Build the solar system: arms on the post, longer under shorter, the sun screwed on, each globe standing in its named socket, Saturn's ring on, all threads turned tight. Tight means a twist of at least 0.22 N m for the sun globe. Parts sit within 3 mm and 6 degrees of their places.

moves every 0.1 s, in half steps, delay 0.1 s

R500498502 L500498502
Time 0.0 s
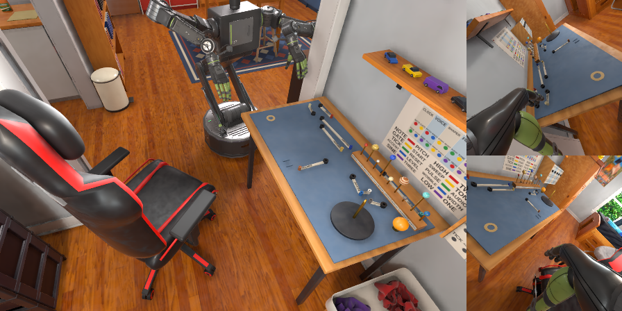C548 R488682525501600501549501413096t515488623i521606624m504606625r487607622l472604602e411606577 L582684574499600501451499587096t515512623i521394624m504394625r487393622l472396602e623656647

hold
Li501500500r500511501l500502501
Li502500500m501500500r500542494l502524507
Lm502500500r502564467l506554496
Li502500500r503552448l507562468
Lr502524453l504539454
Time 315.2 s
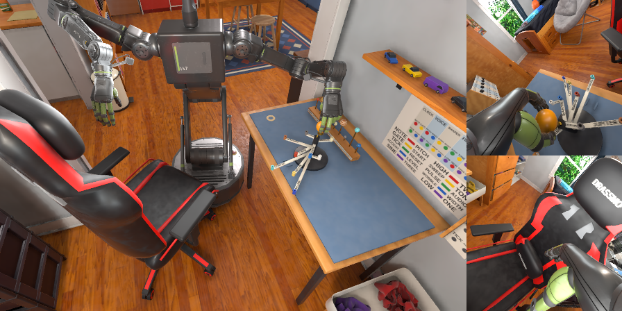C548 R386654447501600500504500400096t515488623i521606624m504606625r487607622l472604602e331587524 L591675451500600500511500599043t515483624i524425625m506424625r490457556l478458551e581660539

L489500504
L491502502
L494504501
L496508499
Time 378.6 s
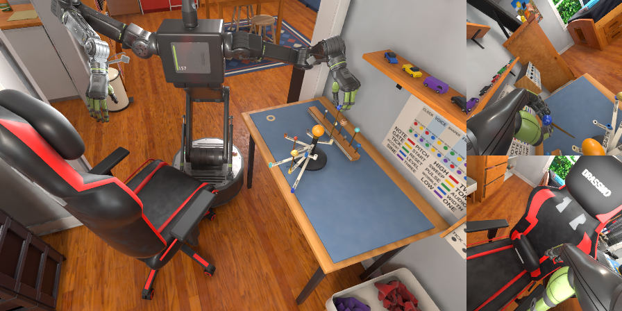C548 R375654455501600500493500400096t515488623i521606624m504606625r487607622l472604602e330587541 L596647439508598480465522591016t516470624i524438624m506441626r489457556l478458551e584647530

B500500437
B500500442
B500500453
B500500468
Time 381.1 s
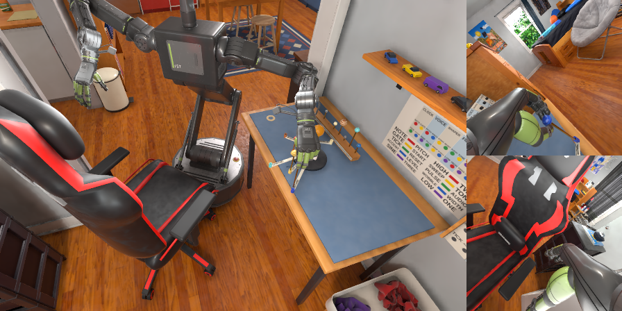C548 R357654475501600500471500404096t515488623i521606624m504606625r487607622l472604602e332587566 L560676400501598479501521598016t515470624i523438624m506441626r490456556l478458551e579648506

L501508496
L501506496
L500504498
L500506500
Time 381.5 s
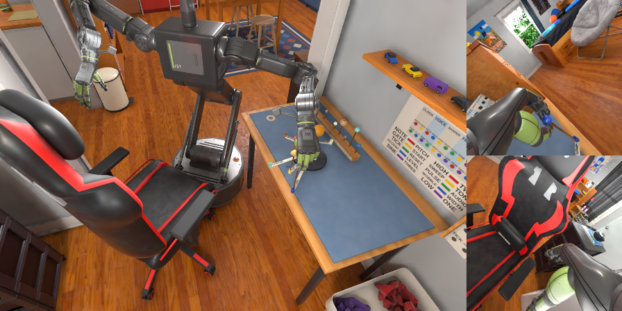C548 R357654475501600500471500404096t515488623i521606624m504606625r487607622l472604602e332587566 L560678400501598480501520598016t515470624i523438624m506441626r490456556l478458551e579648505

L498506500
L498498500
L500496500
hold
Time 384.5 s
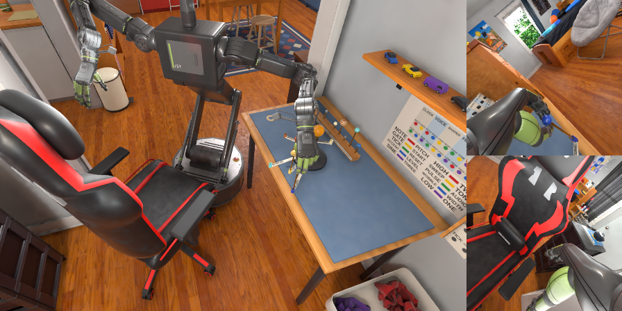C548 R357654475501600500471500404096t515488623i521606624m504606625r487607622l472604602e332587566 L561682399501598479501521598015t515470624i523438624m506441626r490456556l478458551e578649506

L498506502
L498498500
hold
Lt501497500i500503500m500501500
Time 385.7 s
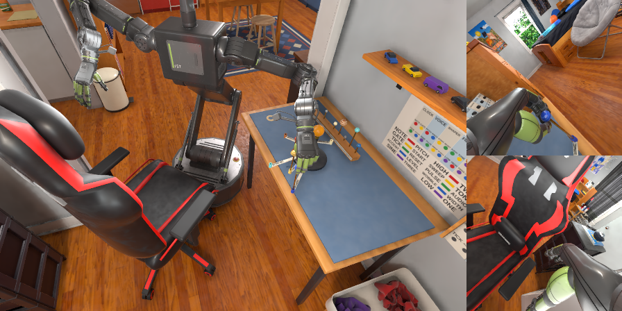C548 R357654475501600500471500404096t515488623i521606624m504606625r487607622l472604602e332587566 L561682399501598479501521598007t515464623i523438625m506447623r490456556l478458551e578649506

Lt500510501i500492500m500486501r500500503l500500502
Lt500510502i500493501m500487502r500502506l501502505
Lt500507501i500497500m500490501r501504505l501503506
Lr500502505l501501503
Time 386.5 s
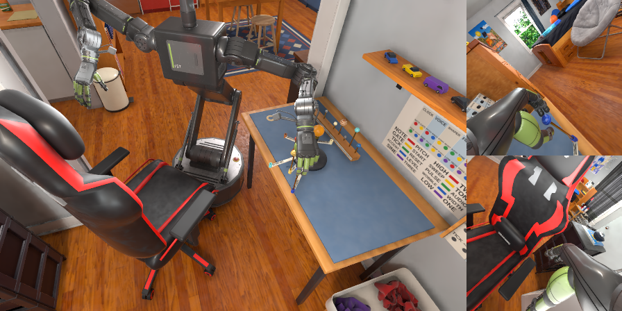C548 R357654475501600500471500404096t515488623i521606624m504606625r487607622l472604602e332587566 L561680399501598479501521598025t515473624i523433625m506434625r490459565l479461559e578649506

L512444521500492500500t500496500i500501500m500502500
L529454533500482500500t500499500m500501500
L549466548500476500500t500498500
L564476560502472500500
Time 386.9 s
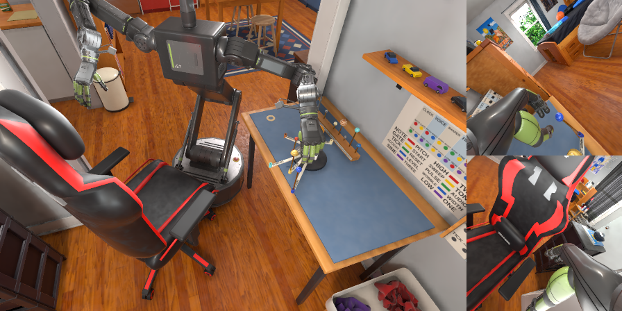C548 R357654475501600500471500404096t515488623i521606624m504606625r487607622l472604602e332587566 L567670406503598478489522597022t515471624i523434625m506435625r490460566l479461559e578653510

L572486570502472500500t500498500m500502500e491532549
L574492574500472500500t501493499i500502500m500504499r500500498l500499498e488532553
L569496577500470500500t500501500i500501500m500499500r500500501l500500501e484532552
L562500580502470500500m500498500r500500501l500500501e483530549
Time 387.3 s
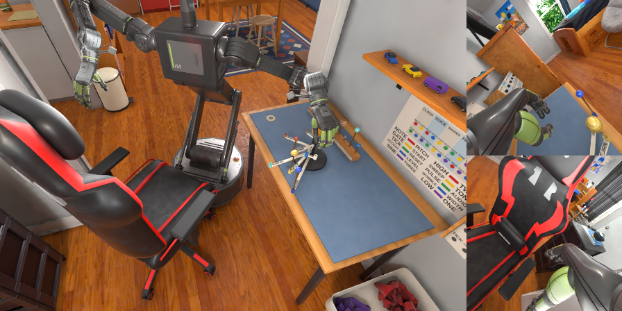C548 R357654475501600500471500404096t515488623i521606624m504606625r487607622l472604602e332587566 L583667422507598479468522592016t516467623i523435625m506437625r490460565l479461558e575661521

L561504583502472500500t499504501i500499500e480530553
L557506583502472500500e478528552
L552510586502472500500e476524552
L548510587502472498500e474524553
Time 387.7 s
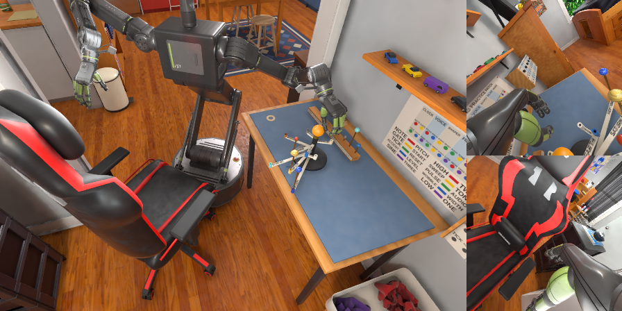C548 R357654475501600500471500404096t515488623i521606624m504606625r487607622l472604602e332587566 L597669441510598482449521583022t515472624i523435625m506435625r490460566l479461560e570667533

L546512588500472498500e470522553
L541514591500472500500
L537516592502472500500
L534518594502472500500
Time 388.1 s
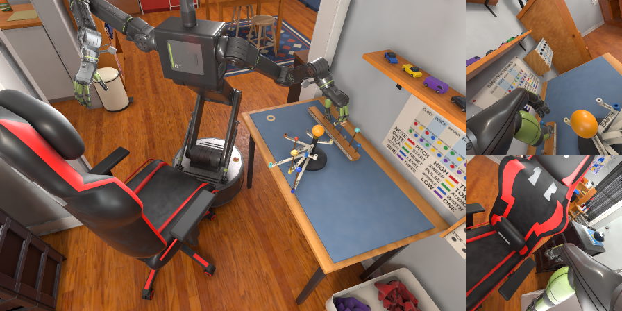C548 R357654475501600500471500404096t515488623i521606624m504606625r487607622l472604602e331587566 L607672462514598484432521570022t515471624i523434625m506435625r490460566l479461560e562673545

L530520593502472500500
L526522594502472500500
L522522595500472500500
L517524596500472500500
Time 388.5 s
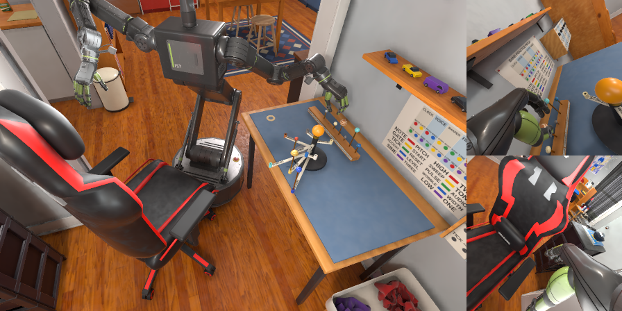C548 R357654475501600500471500404096t515488623i521606624m504606625r487607622l472604602e331587566 L614677483517598488419521554022t515471624i523434625m506435625r490460566l479461560e552677555

L513528595502472500500e447512545
L509532594502472500500
L506538594500472500500
L503542587500472500500
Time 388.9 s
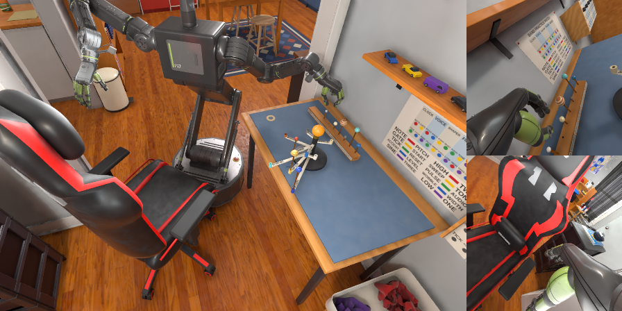C548 R357654475501600500471500404096t515488623i521606624m504606625r487607622l472604602e331587566 L616684505519598492409521535022t515471624i523434625m506435625r490460566l479461560e540681564

L502546566502474500500
L502550544502480500500
L506552518500488500500
L510550502
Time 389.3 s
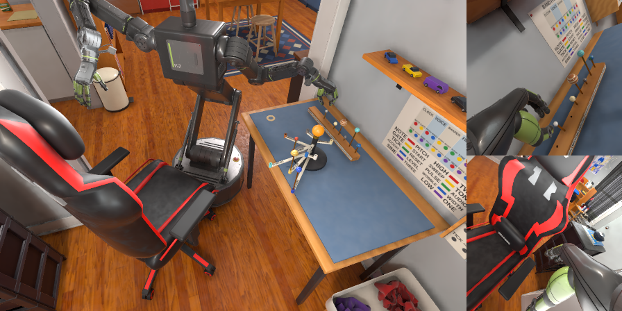C548 R357654475501600500471500404096t515488623i521606624m504606625r487607622l472604602e331587565 L617695516520598495404520521022t515471624i523434625m506435625r490460566l479461560e530686565

L507532497
hold
hold
hold
hold
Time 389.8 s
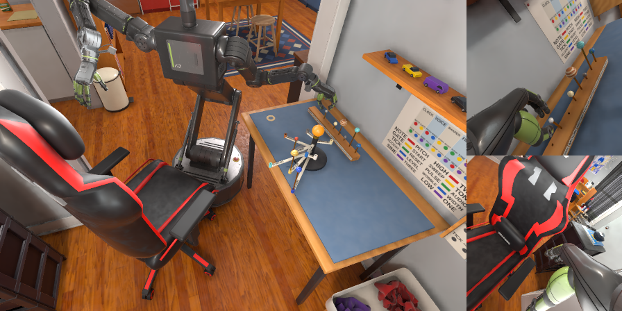C548 R357654475501600500471500404096t515488623i521606624m504606625r487607622l472604602e331587565 L618699516520598495404520521022t515471624i523434625m506435625r490460566l479461560e529687564

hold
L503498497
hold
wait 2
L505516497t500497500m500501500
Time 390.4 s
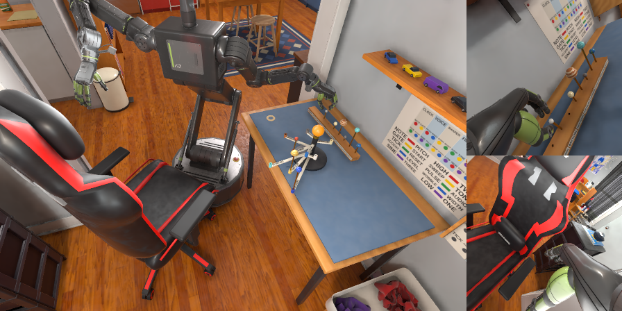C548 R357654475501600500471500404096t515488623i521606624m504606625r487607622l472604602e331587565 L619699516520598495404520521022t515471624i523434625m506435625r490460566l479461560e529687564

L509530496t501493498i500502499m500503499r500500498l500500498
L507524495t500495500i500504500m500505500r500500499l501500500
Lt500496500r499500500l501500500
Lm500504501r500500501l500500501
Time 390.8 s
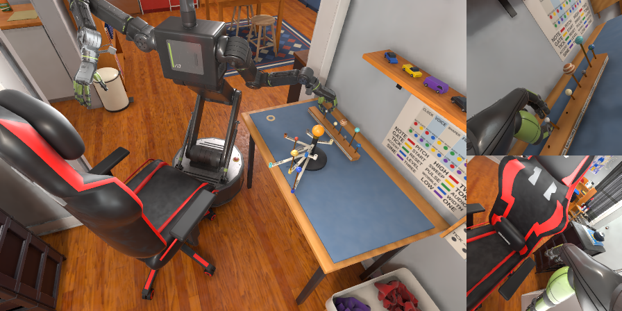C548 R357654475501600500471500404096t515488623i521606624m504606625r487607622l472604602e331587566 L620704515520598495404520521013t515466624i523438625m506439625r490460565l479461559e528688562

Lt500497500i500504500m500504500
Lt500497500i500504500m500505500
Lt500496500i500504500m500505500
Lt500501500i500504500m500505500
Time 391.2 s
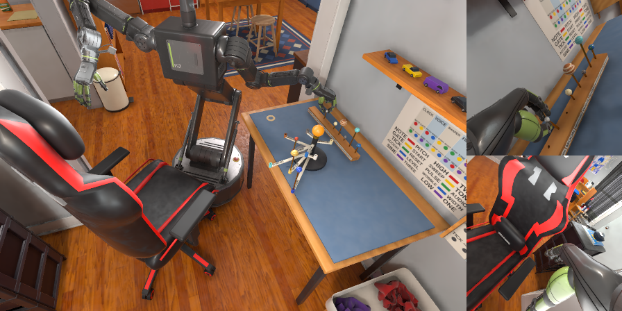C548 R357654475501600500471500404096t515488623i521606624m504606625r487607622l472604602e331587566 L620704515520598495404520521007t515464625i523442625m506443626r490460566l478461560e528688562

Li500504500m500500499
Lt500499499i500501500m500502499
Lt500492498m500502499r500500499l500500499
Lt500491498i500500499m500503499r500500497l501500497
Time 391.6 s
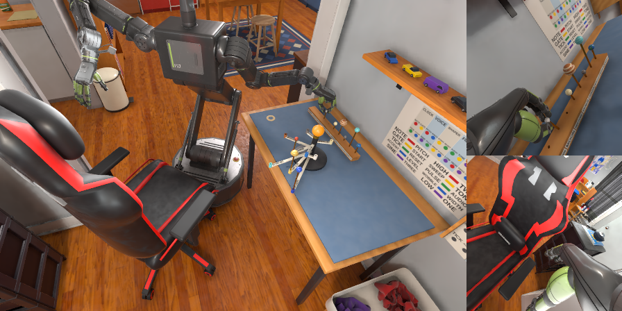C548 R357654475501600500471500404096t515488623i521606624m504606625r487607622l472604602e331587566 L620704515520598495404520521006t515465624i524443626m506445625r490460566l478461559e528688562

L500494498
L500468498t500494499i499503499r500500497
L499436496m500504498r500500497l500499498
L496414489502504500500l500499498
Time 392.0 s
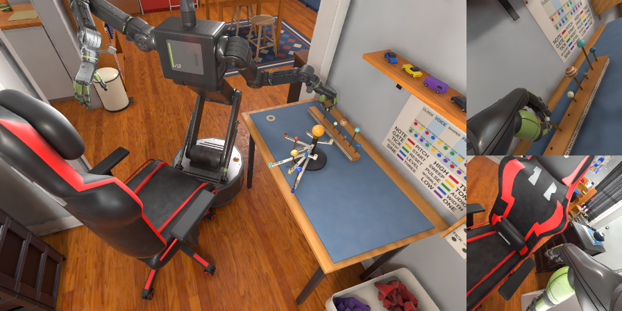C548 R357654475501600500471500404096t515488623i521606624m504606625r487607622l472604602e331587566 L620697515520598495404521521005t515463625i524443625m506445625r490460562l479461556e531686563

L491404477500508500500t500494498r500500497l500499498
L485404460500512500500r500499498l500499498
L480410444500514500500
L475418431500514500500
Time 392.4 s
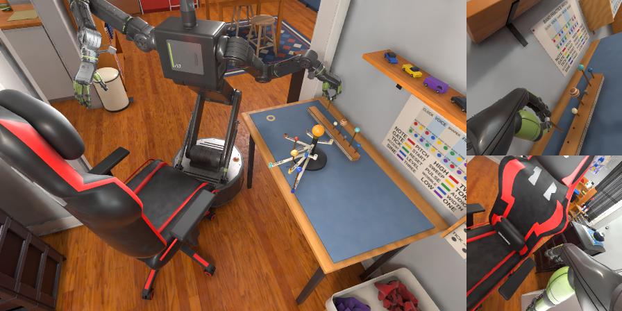C548 R357654475501600500471500404096t515488623i521606624m504606625r487607622l472604602e331587565 L617677507520598493407521529005t515463624i523443625m507445625r490459560l479460554e544678564

L471428420500516500500r499499499
L468436415500516500500
L465442410500518500500t500493498r500499498l500500499
L464450406500518500500
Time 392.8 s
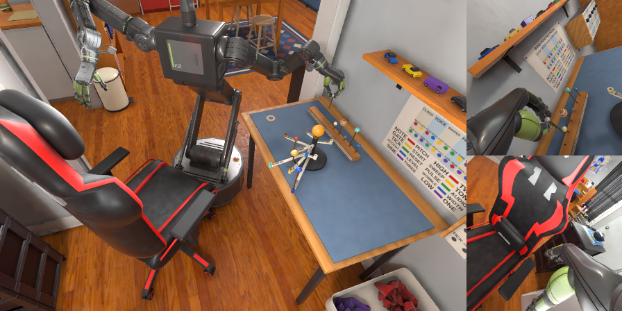C548 R357654475501600500471500404096t515488623i521606624m504606625r487607622l472604602e331587565 L610662489519598491411521540005t515463624i523443625m507445625r490458559l478459553e558671555

L464456404500518500500e559462446
L463462401500518500500e554462442
L463470401500518502500e547464439
L461476399500520502500e541464435
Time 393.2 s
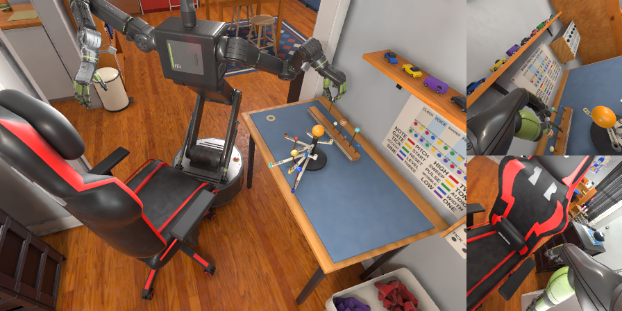C548 R357654475501600500470500404096t515488623i521606624m504606625r487607622l472604602e332587566 L602654468517598489417520552005t515463624i523443625m507445625r490458558l478459553e570663542

L460484397500520500500e535466436
L460494397498520500500e528470441
L460506397498520500500e523472446
L464524404500518500500t500492498i500504499l500499499e516478454
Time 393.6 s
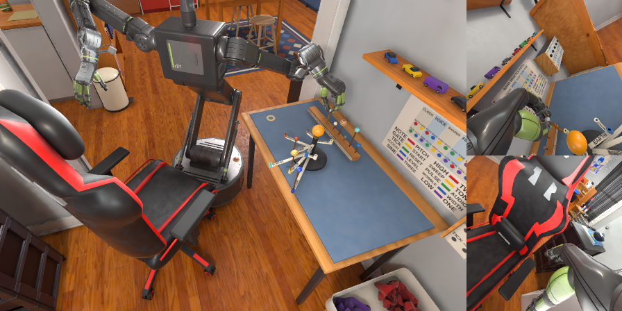C548 R357654475501600500471500404096t515488623i521606624m504606625r487607622l472604602e332587566 L593654445515598487426520564005t515463624i523443625m507445625r490458558l478459553e577655528

L466540412498518500500e509484467
L474560435498516500500e498508483
L483574457498512500500r499499499e489530495
L491572477498508500500
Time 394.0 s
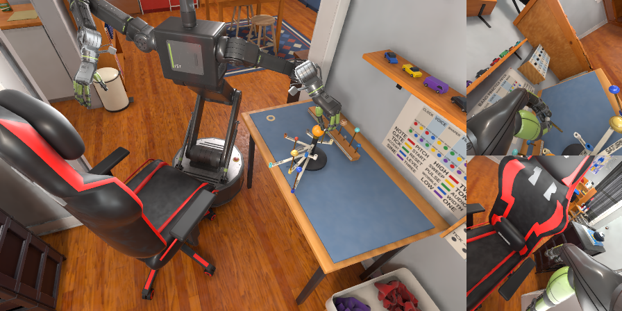C548 R357654475501600500471500404096t515488623i521606624m504606625r487607622l472604602e332587566 L587666430514598485434520572004t515463625i524443625m507445625r490458557l478458552e577656523

L496562491
L498536500t501494498i499503499m499503499
Lt500495498i499502499r500501501l501500501
Ll501501501
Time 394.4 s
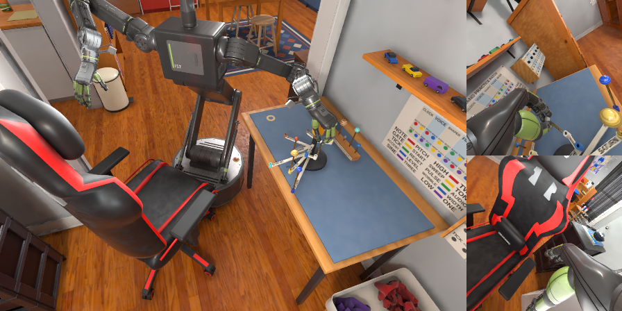C548 R357654475501600500471500404096t515488623i521606624m504606625r487607622l472604602e332587566 L586675429513598484435521573004t515463624i524443625m506445626r489457557l478458552e575659525

Lr500501502
Ll500501501
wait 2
L498500500
hold
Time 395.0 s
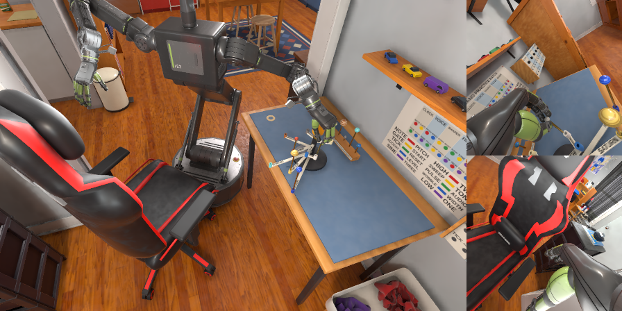C548 R357654475501600500471500404096t515488623i521606624m504606625r487607622l472604602e332587566 L586675429513598484435521573004t515463624i524443625m506445625r490458559l478460553e575659526

hold
hold
L496500501498500498500
L491502502497500495500
L489502504495500493500
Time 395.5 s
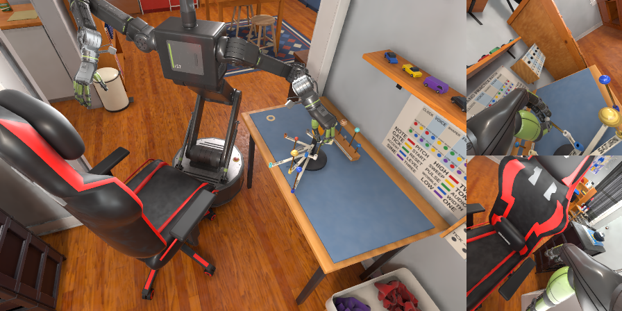C548 R357654475501600500471500404096t515488623i521606624m504606625r487607622l472604602e332587566 L586675429515598483435522573004t515463624i524443625m506445625r490458559l478460553e575660526

L489502502495500493500
L494506501
L500508498
L505506497i499503499m501502500
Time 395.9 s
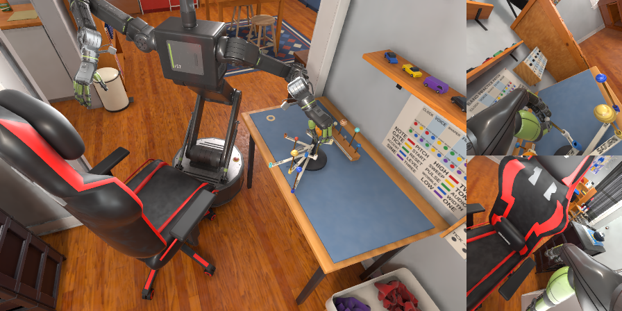C548 R357654475501600500471500404096t515488623i521606624m504606625r487607622l472604602e332587566 L585676430518597481436526572004t515463624i524443625m506445625r490458559l478460553e574661528

L502506498
L500506500
L500506500
L498506500
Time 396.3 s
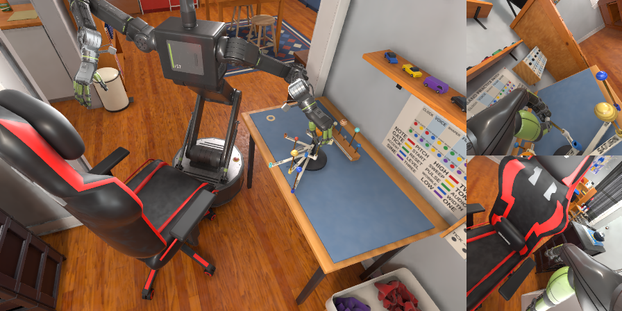C548 R357654475501600500471500404096t515488623i521606624m504606625r487607622l472604602e332587566 L585678430518597481436526572005t515463624i523443625m507444626r490458559l478460553e574661528

L496506499
L496506499
L496506499
L496506499
